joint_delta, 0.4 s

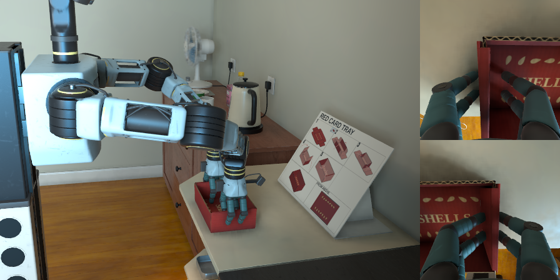R joints 87 21 -114 84 -90 64 -26, 485 -76 37, 1 1 -100, -1 -100 -1, 12, tips 19 -13 126, 19 16 128, -19 16 128, -19 -12 127. L joints 88 27 -119 86 -89 59 -30, 483 122 17, 1 -2 -100, 1 -100 2, 37, tips 19 26 131, 19 -27 131, -19 -27 131, -19 28 131. Torso joints 673. Base. Camera 120 -1181 658, 24 92 -31, 97 -25 3

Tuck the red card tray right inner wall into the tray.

R493513494499498494488488t500516493i500468481m500467481r500529483 L494488497487499503500503t500503501i500500500m500500500r500504501 T499 B500500500
